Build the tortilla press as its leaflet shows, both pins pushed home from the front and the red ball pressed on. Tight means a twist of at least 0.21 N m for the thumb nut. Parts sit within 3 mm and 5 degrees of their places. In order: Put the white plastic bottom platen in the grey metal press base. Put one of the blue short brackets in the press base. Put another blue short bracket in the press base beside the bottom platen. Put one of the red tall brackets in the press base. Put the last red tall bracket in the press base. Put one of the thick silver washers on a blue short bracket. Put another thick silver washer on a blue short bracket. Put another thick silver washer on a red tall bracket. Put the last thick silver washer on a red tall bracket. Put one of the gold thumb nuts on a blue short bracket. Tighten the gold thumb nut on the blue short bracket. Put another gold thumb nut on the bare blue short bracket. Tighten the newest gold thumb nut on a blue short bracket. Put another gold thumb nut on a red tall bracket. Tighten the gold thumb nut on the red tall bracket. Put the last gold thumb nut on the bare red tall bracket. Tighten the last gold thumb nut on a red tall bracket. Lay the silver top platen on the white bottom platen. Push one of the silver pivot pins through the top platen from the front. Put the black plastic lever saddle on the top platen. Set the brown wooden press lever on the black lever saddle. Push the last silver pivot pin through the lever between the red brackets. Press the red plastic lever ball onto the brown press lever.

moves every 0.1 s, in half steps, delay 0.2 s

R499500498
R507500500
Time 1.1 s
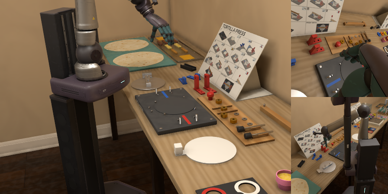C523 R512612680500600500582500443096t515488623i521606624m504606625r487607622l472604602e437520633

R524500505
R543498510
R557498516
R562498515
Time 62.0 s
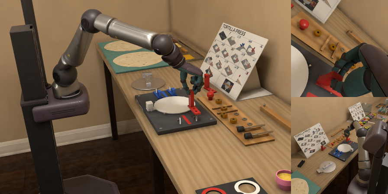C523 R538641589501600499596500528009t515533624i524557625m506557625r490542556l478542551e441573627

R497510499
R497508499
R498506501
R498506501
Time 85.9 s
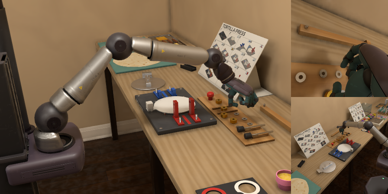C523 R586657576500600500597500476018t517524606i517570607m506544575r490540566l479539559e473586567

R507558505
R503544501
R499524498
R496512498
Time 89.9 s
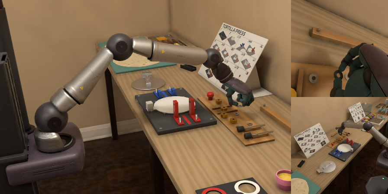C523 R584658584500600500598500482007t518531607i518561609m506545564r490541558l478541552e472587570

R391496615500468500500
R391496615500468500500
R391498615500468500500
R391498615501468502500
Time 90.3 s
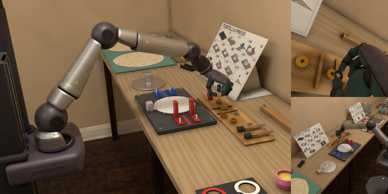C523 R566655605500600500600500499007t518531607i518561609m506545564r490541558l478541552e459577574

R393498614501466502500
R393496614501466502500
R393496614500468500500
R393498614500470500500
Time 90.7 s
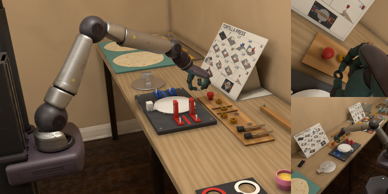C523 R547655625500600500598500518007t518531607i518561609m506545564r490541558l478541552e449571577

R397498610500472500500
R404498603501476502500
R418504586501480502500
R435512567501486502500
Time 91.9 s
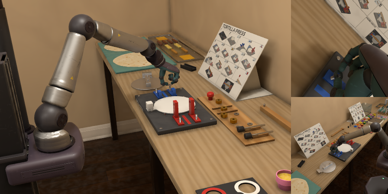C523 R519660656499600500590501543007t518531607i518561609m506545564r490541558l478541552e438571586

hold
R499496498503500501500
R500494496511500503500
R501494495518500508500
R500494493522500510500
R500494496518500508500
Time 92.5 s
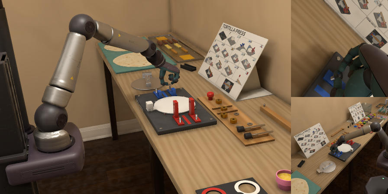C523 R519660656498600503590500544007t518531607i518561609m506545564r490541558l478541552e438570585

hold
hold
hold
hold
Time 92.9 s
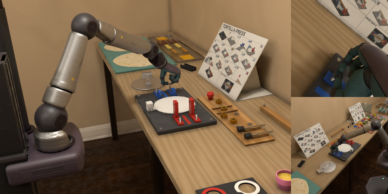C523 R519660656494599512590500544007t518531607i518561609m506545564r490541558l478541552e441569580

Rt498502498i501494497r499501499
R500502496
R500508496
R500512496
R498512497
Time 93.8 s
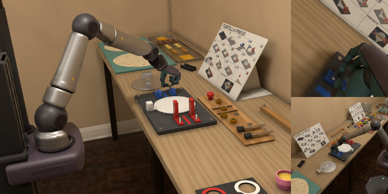C523 R519662656494599512590500544007t516531607i518561608m506545564r490542557l478541552e442569581

R499498498
hold
hold
R498494497
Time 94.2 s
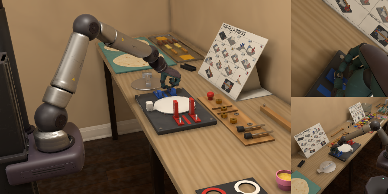C523 R519664656494599512590500544007t517531606i518561608m506545564r490542557l478541552e442570581

hold
hold
R498490497
R498480497
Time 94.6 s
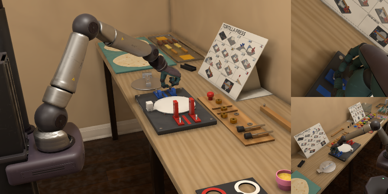C523 R519663656494599512590500544007t517531606i518561608m506545564r490542557l478541552e442569581

R498474497
R498474497
R499482498t501502499
hold
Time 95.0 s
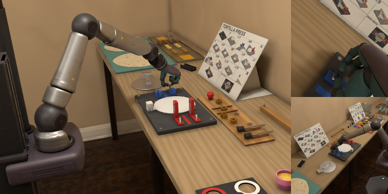C523 R519661656494599512590500544007t516531607i518561608m506545564r490542557l478541552e441569580

hold
hold
hold
R499502498
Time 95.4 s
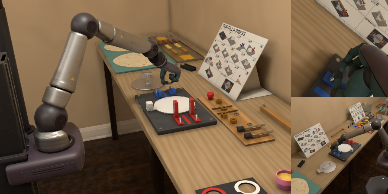C523 R519659656494599512590500544007t518531607i518561608m506545564r490542557l478541552e441568580

R499508498
R499512498
R499512498
R499510498
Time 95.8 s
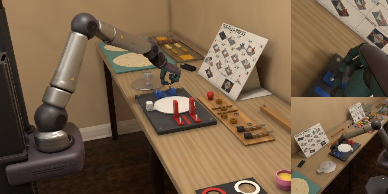C523 R519659656494599512590500544007t518531607i518561608m506545564r490542557l478541552e441568580

R499512498
R499512498
R499512498
R499512498
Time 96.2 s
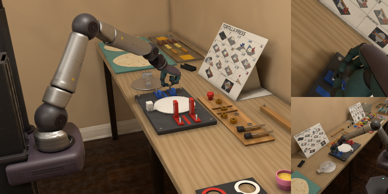C523 R519662656494599512590500544007t518531607i518561608m506545564r490542557l478541552e442569581

R499512498
R498512497
R498510497
R498510497
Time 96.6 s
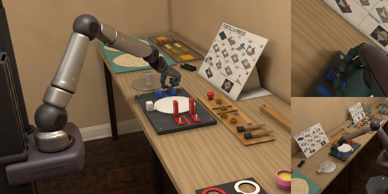C523 R519664656494599512590500544007t518531607i518561608m506545564r490542557l478541552e442570581

R499510498
R499512498t499503497
R499512498
hold
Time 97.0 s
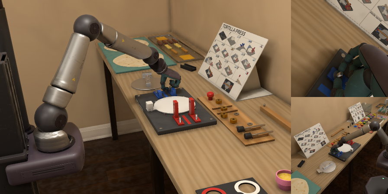C523 R519666656494599512590500544007t518531607i518561608m506545564r490542557l478541552e443571582

R498498497
hold
hold
hold
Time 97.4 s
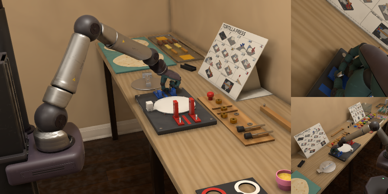C523 R519667656494599512590500544007t517531607i518561608m506545564r490542557l478541552e443571583

hold
hold
Rt500502499i501495498
Rt500501499i500498499
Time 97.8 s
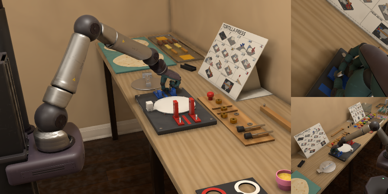C523 R519667656494599512590500544007t517531607i518561608m506545564r490542557l478541552e443571582

Rt500499500i500501500
Rt500497500i500503500
Rt500494500i500505500
Rt500493500i499509500m500499504r500500502l500500502
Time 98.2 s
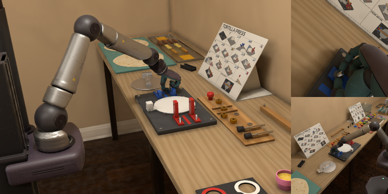C523 R519667656494599512590500544008t517530607i518562608m506545564r490542557l478541552e443571582

R499498498m500499507r501497504l501497503
Rt500498500i499504499m500499507r500498506l501498505
Rm500500506
Rr500501503l500500503
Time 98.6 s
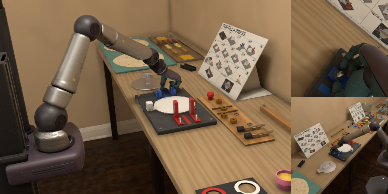C523 R519667656494599512590500544018t517523607i517570608m506544569r490540560l479539554e443571582

Rr500500502l500500503
Rm500500501r500500502l500500502
Rr500500502
hold
R499494498
R499476498
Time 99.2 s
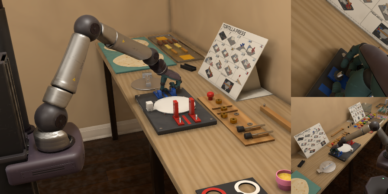C523 R519667656494599512590500544019t517523607i517570607m506544574r490540565l478539559e443571583

R501450495
R516426479500498500500
R538416458497494499500
R567434427497490499500
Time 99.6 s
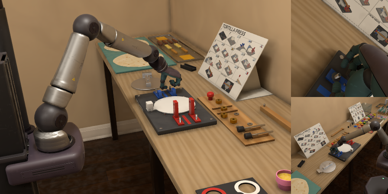C523 R519662656494599512590500544019t517523607i517570607m506544574r490540566l478539559e442570581

R590460403496486498500
R601486387496484498500
R606494384496484498500
R608498383496484498500
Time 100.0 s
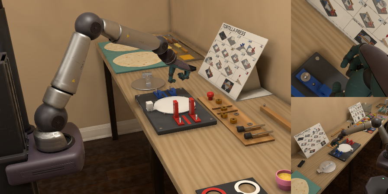C523 R531652644494599510587500549019t517523607i517570607m506544574r490540566l478539559e447567572

R608500383495484496500
R608498383495482496500
R606498384495482496500
R608498383495482496500
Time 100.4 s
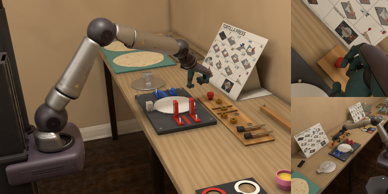C523 R550652624495600506582500557019t517523607i517570607m506544574r490540566l478539559e459570559

R607500381495484496500
R603500386495484496500
R595500393495486496500
R584504409497488495500
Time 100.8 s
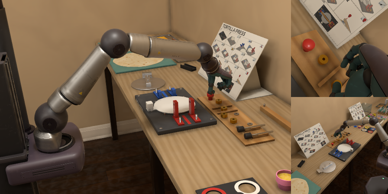C523 R569652604497600503576500565019t517523607i517570607m506544574r490540566l478539559e471578549

R568508425498492497500
R545520449499494498500
R524528473499496498500
R508524491
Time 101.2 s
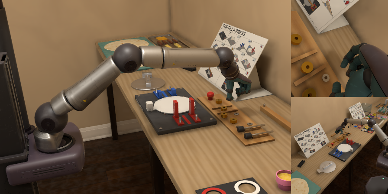C523 R583653588499600501571500570019t517523607i517570607m506544574r490540566l478539559e481589542

R501512497
hold
hold
hold
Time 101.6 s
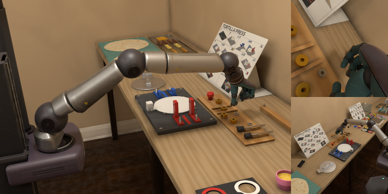C523 R585657586499600500570500572019t517523607i517570607m506544574r490540566l478539559e484594541

R495518512
R493536525
R492558530
R493564525499500498500
R494558513
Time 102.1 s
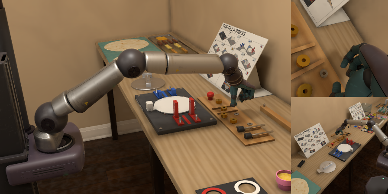C523 R585660588499600500570500571019t517523607i517570607m506544574r490540566l478539559e484594541

R496546505
R497526499
hold
hold
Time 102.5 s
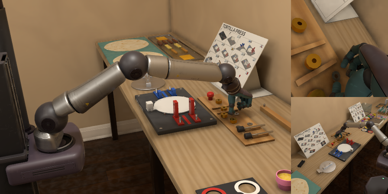C523 R584670591500600500570500571019t517523607i517570607m506544574r490540566l478539559e485597543

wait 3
R497500499
R497502499
Rt500505500i500495500
hold
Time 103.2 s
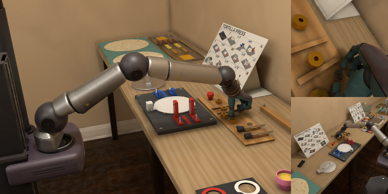C523 R584672591500600500570500571019t517523607i517570607m506544574r490540566l478539559e486597542

R499500498
Ri500495500
hold
Rt500502500i500495500
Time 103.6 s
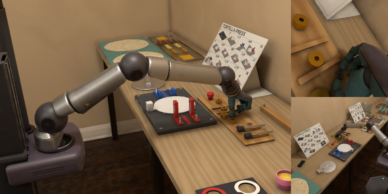C523 R584672591500600500570500571012t517528607i517566608m506544574r490540566l478539559e486597542

Rt500503500i500495500
Rt500503500
R497502499t501503500i501495500
Rt500500499i500498499
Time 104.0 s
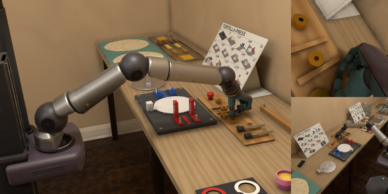C523 R584672591500600500570500571008t517530607i518562608m506544574r490540566l478539559e486597542

R497502499t501502498i501496498m500500497r500500497l501501498
hold
Rt501504498i501495498m500500497r500500497l501500497
R497500499m500500497r500500497l500500498
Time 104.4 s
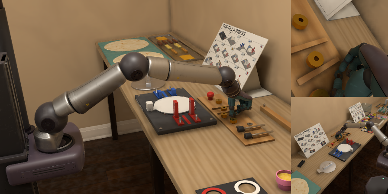C523 R584672591500600500570500571007t518531606i518561608m506544572r490541564l479539558e486597542

Rt500503499m500500497l500500498
Rm500500497r500500497l500500498
hold
Rm500500497r500501497l500501498
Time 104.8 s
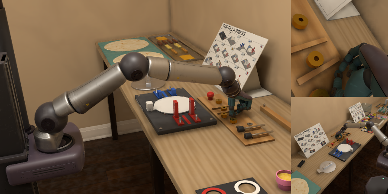C523 R584672591500600500570500571006t518531606i518561608m506544569r490540561l479540556e486597542

R497496499
R497480499
R496460500m500501499r500501499l500501499
R488430507
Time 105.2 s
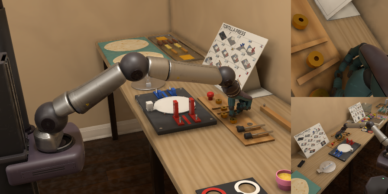C523 R584672591500600500570500571006t518531607i518561608m506544565r490541558l478540553e486597542

R470414520500504500500
R438422545500508500500
R407442567500512500500
R384470583500514500500
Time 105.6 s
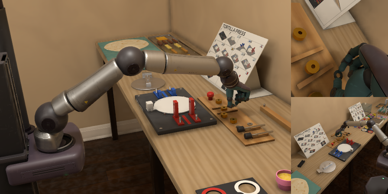C523 R580659594500600500571500570007t518531607i518561608m506545565r490542558l478541552e481589544

R375486588498514501500
R371494589498514501500
R372496591500516500500
R373496588500516500500
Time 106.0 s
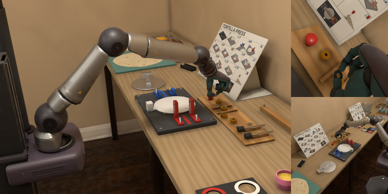C523 R562655607500600500576500565007t518531607i518561608m506545565r490542558l478541552e470577549

R373496588500516500500
R373496588500516500500
R374498590500516500500
R374496590500516500500
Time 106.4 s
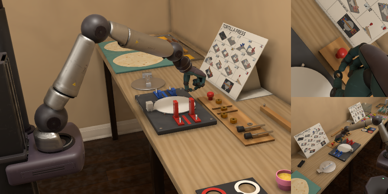C523 R541655623500600500582500557007t518531607i518561608m506545565r490542558l478541552e454567559

R373496588500516500500
R378496586500514500500
R388498578500512500500
R406504565500510500500t499503498
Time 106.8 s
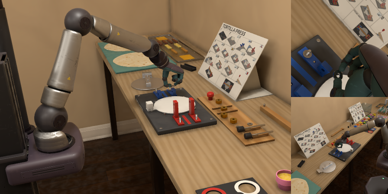C523 R519655639500600500587500549007t518531607i518561608m506545565r490542558l478541552e438563570

R426514552501508502500
R455526530
R477530513
R494524501
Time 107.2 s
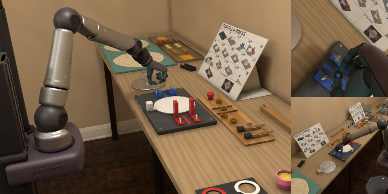C523 R504656650500600500590500544007t518531607i518561608m506545565r490542558l478541552e427562577

hold
hold
hold
hold
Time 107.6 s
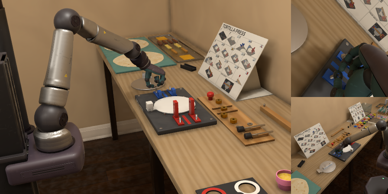C523 R502660651500600500590500544007t518531607i518561608m506545565r490542558l478541552e426564580

hold
R500498496
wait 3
R499498498
R502500499
R503504501
R503508501
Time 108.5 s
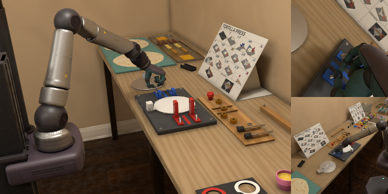C523 R502660651500600500590500544007t518531607i518561608m506545565r490542558l478541552e427564580

R500510500
R499510498
R498512497
R498512497
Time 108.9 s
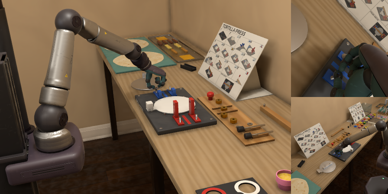C523 R503662651500600500590500544007t518531607i518561608m506545565r490542558l478541552e427564581

R499512498
R499512498
R501512497
R500512496
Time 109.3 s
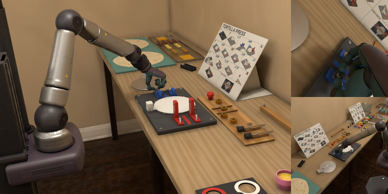C523 R503664651500600500590500544007t518531607i518561608m506545565r490542558l478541552e427565582

R498512497
R499512498
R499510498
R499506498
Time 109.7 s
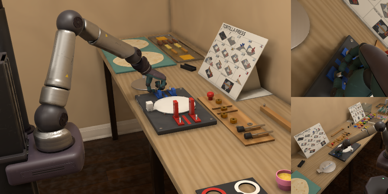C523 R503666651500600500590500544007t518531607i518561608m506545565r490542558l478541552e428566583

R498498497
hold
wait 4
Rt499502499i500496498
Rt500501499i500499499
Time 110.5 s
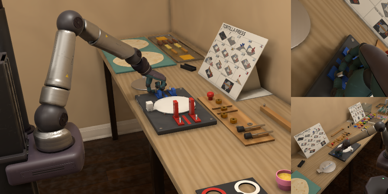C523 R503667651500600500590500544007t517531607i518561608m506545565r490542558l478541552e428566584

Rt500499500i500501500
Rt500496500i500503500
Rt500494500i500505500
Rt500493501i499508500m500499504r500500503l501498502
Rt500496500m500499507r500500504l500499504
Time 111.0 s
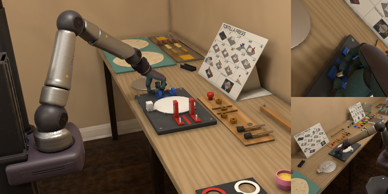C523 R503667651500600500590500544010t517529607i518563608m506545565r490542558l478541552e428566584

Rm500499507r500499503
Rm500500505r500500502l500500503
Rm500500503r500500502
Rl500500502
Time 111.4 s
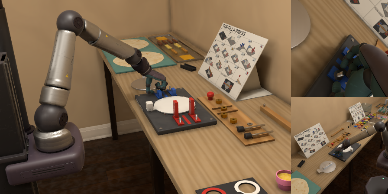C523 R503667651500600500590500544018t517524607i517570608m506543572r490541561l478540556e428566584

Rr500500502l500500502
Rr499500502
hold
R499494498r500499501l501499501
R499474498r500499501
R501448497
